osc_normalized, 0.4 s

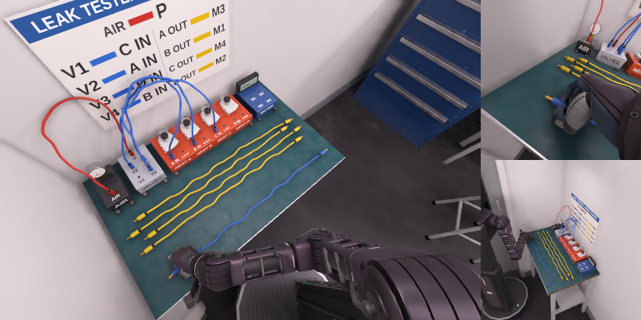R 426 -225 797, 32 29 -90, 67 -74 0, 0, tips 15 29 89, 16 48 90, 6 37 53, -8 34 48, -16 31 46. Base. Camera 270 -212 1525, -7 -44 -89, -100 8 4

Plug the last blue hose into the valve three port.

[0.035, -0.063, 0.270, -0.029, 0.033, 0.110, 1.00, 0.000, 0.000, 0.000, 0.000, 0.000, 0.000, 0.000, 0.000, 0.000, 0.000, 0.000, 0.000, 0.000, 0.000, 0.000, 0.000, 0.000, 0.000]
